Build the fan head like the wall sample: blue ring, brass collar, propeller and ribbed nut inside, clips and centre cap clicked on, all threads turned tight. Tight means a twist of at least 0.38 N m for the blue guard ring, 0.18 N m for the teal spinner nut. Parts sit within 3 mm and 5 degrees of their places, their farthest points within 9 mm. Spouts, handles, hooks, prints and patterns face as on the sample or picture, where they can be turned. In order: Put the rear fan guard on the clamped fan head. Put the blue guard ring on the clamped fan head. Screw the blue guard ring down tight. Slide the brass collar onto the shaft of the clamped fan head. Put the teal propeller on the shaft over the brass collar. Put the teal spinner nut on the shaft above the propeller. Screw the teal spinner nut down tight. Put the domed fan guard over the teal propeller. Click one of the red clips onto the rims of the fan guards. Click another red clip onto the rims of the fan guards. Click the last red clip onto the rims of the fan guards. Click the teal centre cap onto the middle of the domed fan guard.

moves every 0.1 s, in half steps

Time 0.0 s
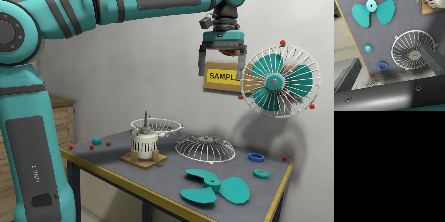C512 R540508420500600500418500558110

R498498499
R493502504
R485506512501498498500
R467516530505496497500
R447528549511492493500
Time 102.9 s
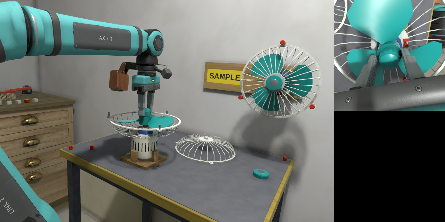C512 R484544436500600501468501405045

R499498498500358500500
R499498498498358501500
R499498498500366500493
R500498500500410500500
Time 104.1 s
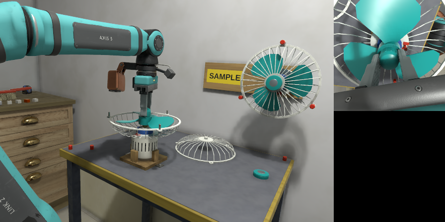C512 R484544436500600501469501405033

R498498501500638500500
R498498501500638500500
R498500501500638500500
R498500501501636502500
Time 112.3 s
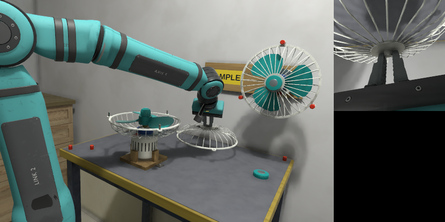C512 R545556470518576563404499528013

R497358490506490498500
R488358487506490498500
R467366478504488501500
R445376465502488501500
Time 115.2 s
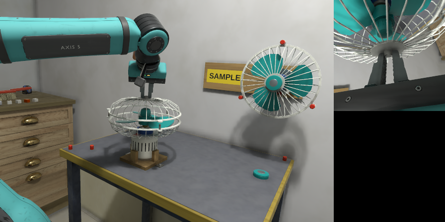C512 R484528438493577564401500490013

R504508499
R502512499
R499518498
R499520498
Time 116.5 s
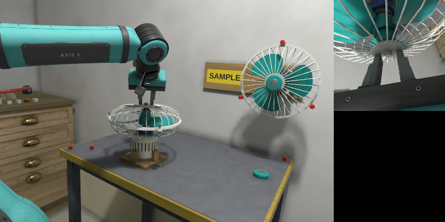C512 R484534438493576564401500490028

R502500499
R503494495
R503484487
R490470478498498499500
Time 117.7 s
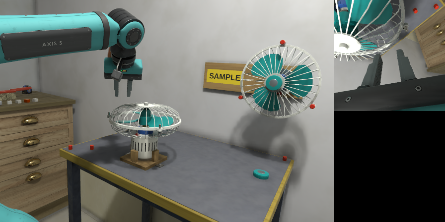C512 R463528438488583555403501478028

R434520524496492499503
R435524521496492499500
R435530521496492499500
R435534521496492501500
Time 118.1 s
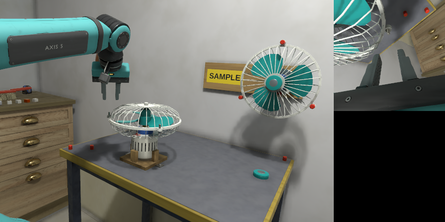C512 R452533441486584552404501473031

R435538520496492501500
R432544518496494501500
R432552516498494501500
R429558515498494501500
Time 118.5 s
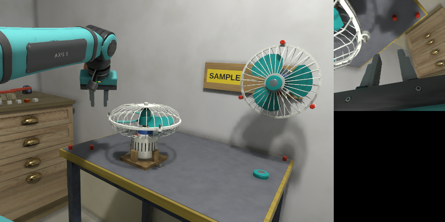C512 R441540444485586550405501470031

R429564513498494501500
R428570511498494501500
R426576511498494501500
R424582510
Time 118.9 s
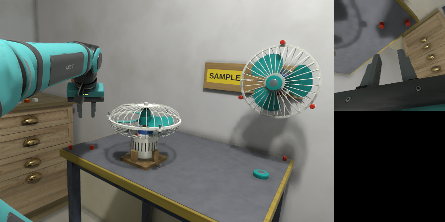C512 R429552445484586548406501467031

R423590512498496501500
R425596514498496501500
R428598517499494502500
R443584517
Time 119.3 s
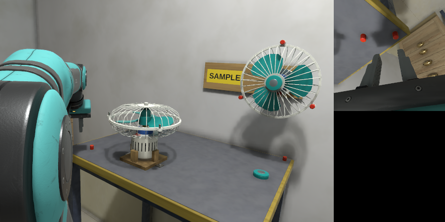C512 R417567447483587547406501465031

R459564515
R476538513
hold
hold
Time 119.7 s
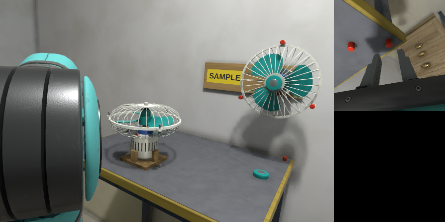C512 R413574449482587547407500464031

hold
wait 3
R496500501
hold
hold
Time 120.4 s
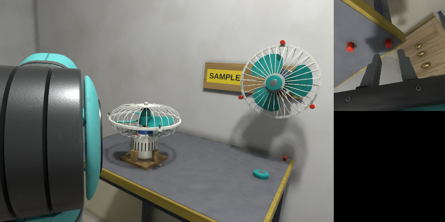C512 R413574449482586547407500464031

hold
R495508505
R495518512
R491534519
R490542523
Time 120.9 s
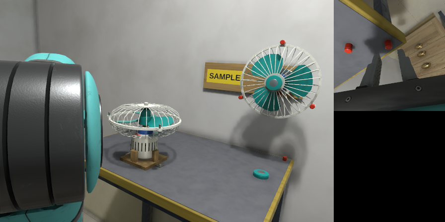C512 R412576450482586547407500464031

R490542523
R491534519
R495520512
hold
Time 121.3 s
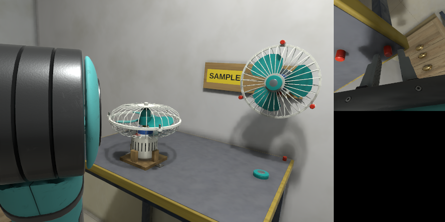C512 R411583454482587547407500464031

R499502502
R498500501499500498469
hold
hold
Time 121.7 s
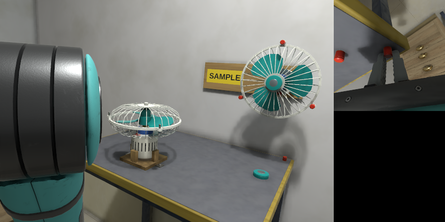C512 R411583454482587546407500464013

hold
R498496501
R500486500
R502472501500502500500
R518446506500508500500
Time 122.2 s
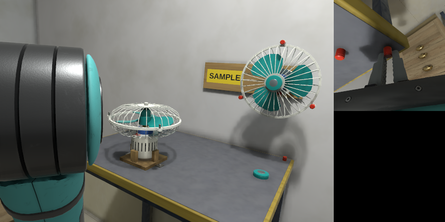C512 R411582454482587546407500464012

R536424511500516500500
R560408517502524499500
R580404522502530499500
R596406526502532499500
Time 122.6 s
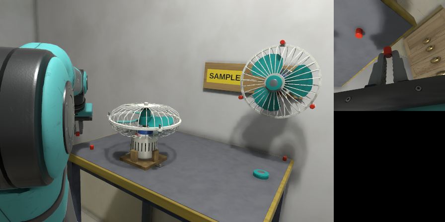C512 R420568456487586549403500475012

R605410530502534499500
R610414531501536498500
R614416532501536498500
R615418529501536498500
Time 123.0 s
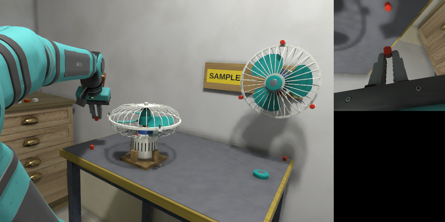C512 R437553461496586551400499494012

R617420529501536498500
R619424528501538498500
R623428525499538498500
R627434518499538498500
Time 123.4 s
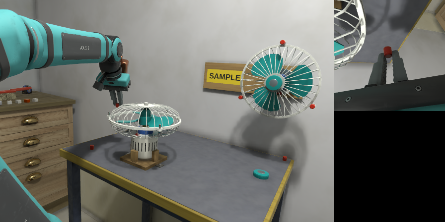C512 R457540466507586551401499515012

R633442510499538498500
R637454503499538498500
R642466495499538498500
R644480488498538499500
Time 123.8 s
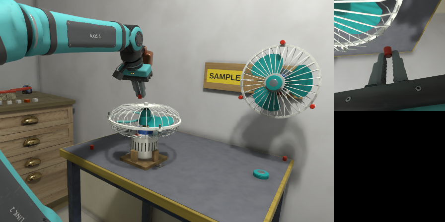C512 R479532467517586548406499535012

R641496485498538499500
R624522485498536499500
R598546486498532499500
R561554490
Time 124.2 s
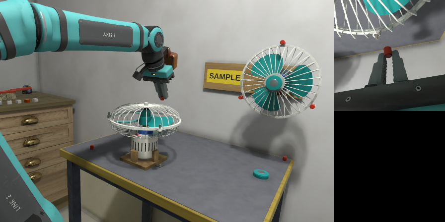C512 R500533465526586543416499554012

R529548494
R508530498
R499514498
hold
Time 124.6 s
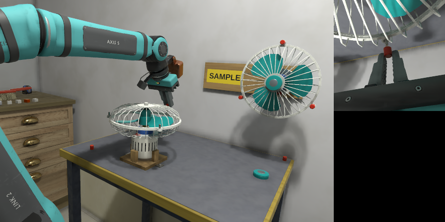C512 R504540465529587541418500557012

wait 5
R499498498
hold
hold
R499500498498502501500
R499502498
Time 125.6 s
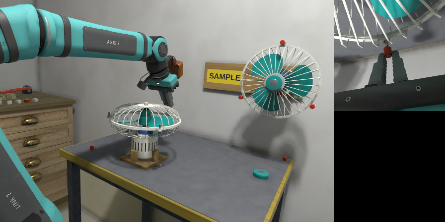C512 R504540465529587541418500557012

R500506500
R500510500
R499512498
R499514498
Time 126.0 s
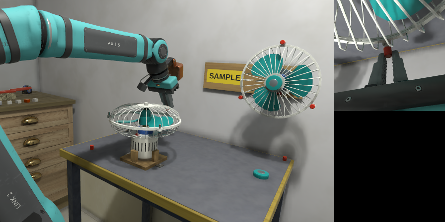C512 R504542465529587540418500558012

hold
hold
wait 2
R499504498
R499508498
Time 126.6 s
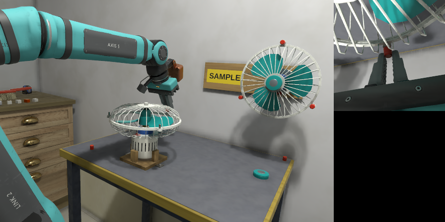C512 R504543465529587540418500558012

R500514500
R501516502
R502518501
R503524503
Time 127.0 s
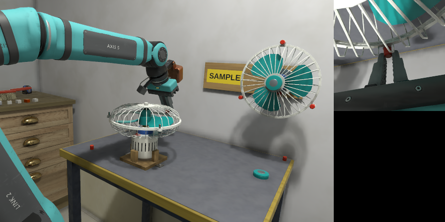C512 R504544465529587541418500558012

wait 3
R503530505
R503534505
hold
hold
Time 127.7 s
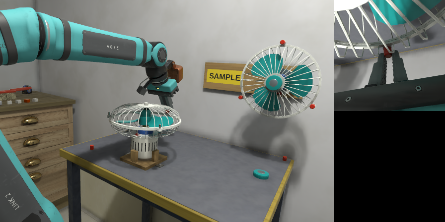C512 R504544465529586541418500558012

R505534505
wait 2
R503524503
R502514501
R500506500
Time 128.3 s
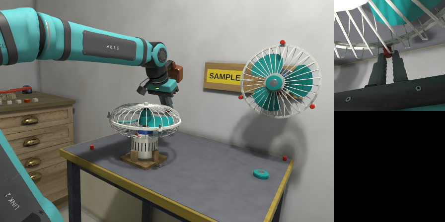C512 R504544465529586541418500558012

R499498498
R499496498
hold
hold
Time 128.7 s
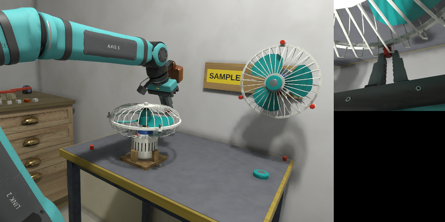C512 R504544465529587540418500558012

R499496498500500500512
hold
hold
hold
R499496498
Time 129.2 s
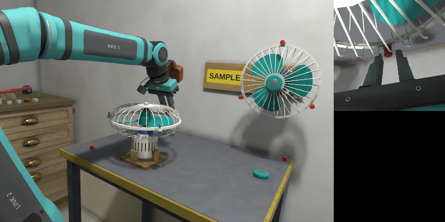C512 R504544465529587540418500558024

R496486493
R493474488
R494458479503498497500
R504448470505494495500
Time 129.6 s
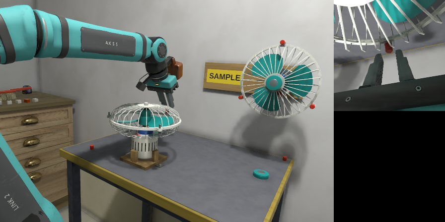C512 R504541463529587540418500558024

R533456462511490493500
R563470458516486490500
R586494456518484489500
R594512458518482489500
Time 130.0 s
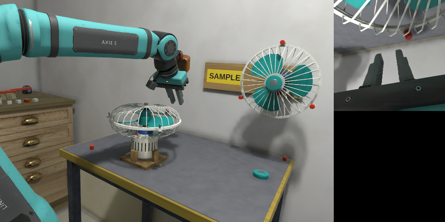C512 R514536456529581551414500550024

R598530457518480489500
R602542456518480489500
R604548454518480489500
R605554453518480491500
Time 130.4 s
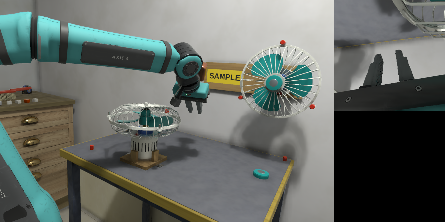C512 R531542449527574562408500540024

R607556451518480491500
R609560450518478491500
R609560450518478491506
R607560451519478493500
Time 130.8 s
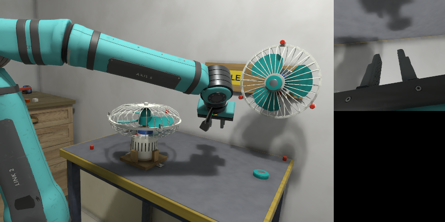C512 R549552441521565573404500528030

R605560451519478495500
R605560451517478495500
R607558451517480495500
R608558455517480495500
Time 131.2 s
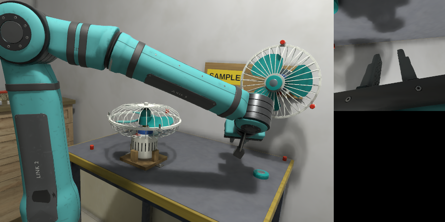C512 R565562434514557581401500517030

R608556456518478497500
R610554462516478498500
R613550466515478500500
R617544475511480501500
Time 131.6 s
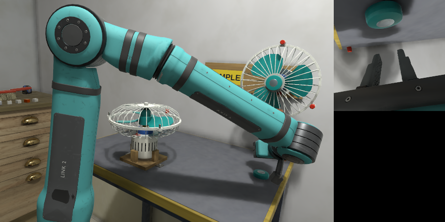C512 R586572427502548587400500503030

R621538486505478503500
R624528500501478502500
R624520514494478502500
R620512532488480501500
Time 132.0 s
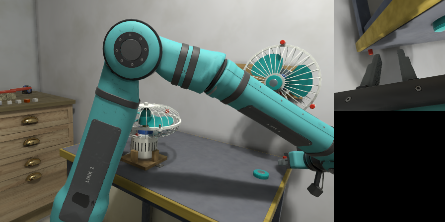C512 R607577428490549587401499490030

R609510550481480499500
R583510569476482496500
R552512577475484492500
R522510569479488491500
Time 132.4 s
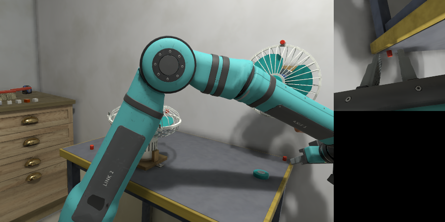C512 R621580439483560578402499479030

R505506548485492492500
R498502523
hold
hold
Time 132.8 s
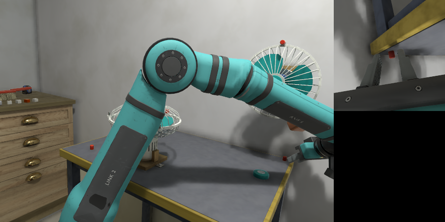C512 R621580443482564575403500477030

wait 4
R496496501
hold
hold
hold
R496498509
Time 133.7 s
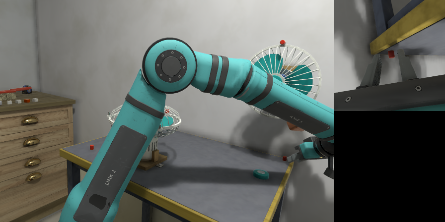C512 R621580444483564575403500477030

R493500520
R489504536498500501500
R486506547
R486504547
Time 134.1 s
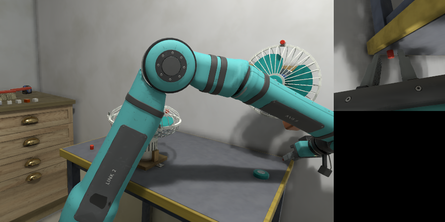C512 R619582450482565574403500477030

R488504539
R492500523
hold
hold
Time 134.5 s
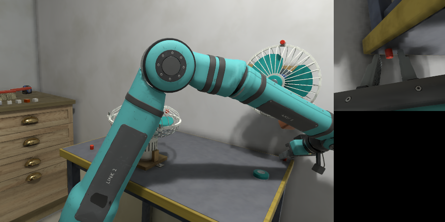C512 R618582454482565574403500477030

R498498499500500500470
hold
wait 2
R498496499
R499492490
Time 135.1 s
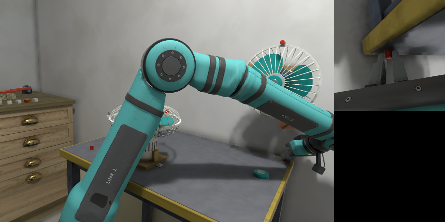C512 R618582453482565574403500477013

R504486476502500501500
R509480458507500504500
R513476441515500508500
R501474419523498510500
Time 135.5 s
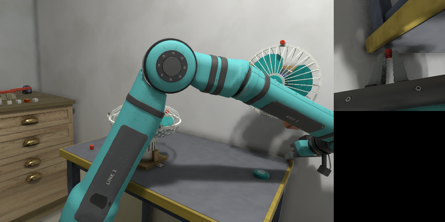C512 R620580448481562576403498477013

R482474401530496511500
R448474398529494509500
R417474406524494506500
R392472421515494502500
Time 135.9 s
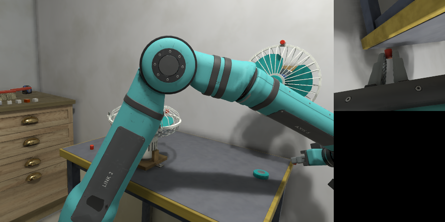C512 R614576432476547585403497474013

R379470435508494498500
R373462451
R370454462497496497500
R370448471
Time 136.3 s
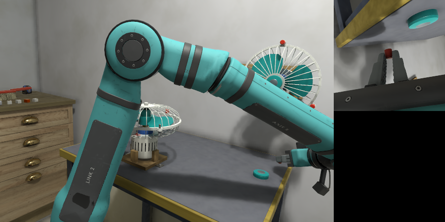C512 R594571422475544586404499472013

R370444477493498498500
R372442478493498498500
R373440480491498496500
R373440482491498496500
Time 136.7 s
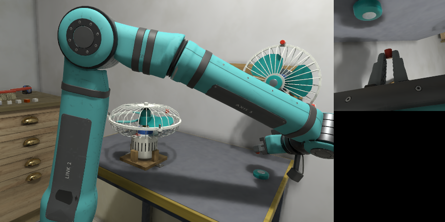C512 R573562418475548584404500472013

R372440485491498498500
R372440485491500498500
R374440484491500498500
R374438484491500498500
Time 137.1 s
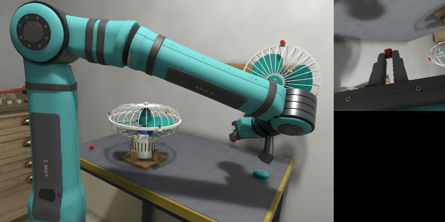C512 R552552415476553581404500472013

R374440484491498498500
R374440484491498498500
R372440485493498498500
R371442483491500496500
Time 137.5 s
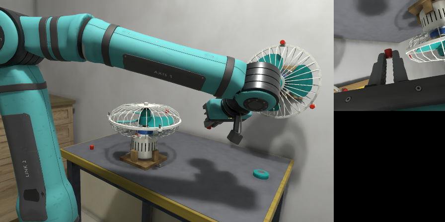C512 R532542412476557579404500471013

R371444483491500496500
R369450483491500496500
R372460485491498498500
R382486486491498498500
